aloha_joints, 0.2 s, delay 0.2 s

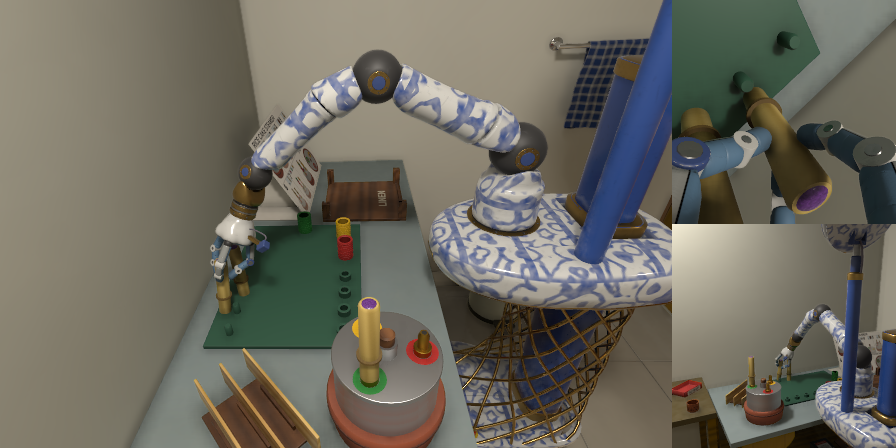R joints -3 55 -1 76 39 29 -53, 719 98 123, 38 31 -87, 82 32 47, 25, tips 0 -19 145, 19 9 146, -19 9 146. Torso joints 570. Camera 396 782 692, 6 -84 -54, -100 -4 -5
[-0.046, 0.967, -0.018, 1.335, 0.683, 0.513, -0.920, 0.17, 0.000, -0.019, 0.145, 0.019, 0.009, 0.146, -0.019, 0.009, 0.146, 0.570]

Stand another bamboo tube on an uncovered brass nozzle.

[-0.087, 0.887, -0.083, 1.346, 0.690, 0.587, -0.884, 0.07, 0.000, -0.009, 0.141, 0.001, 0.002, 0.138, -0.001, 0.001, 0.137, 0.569]
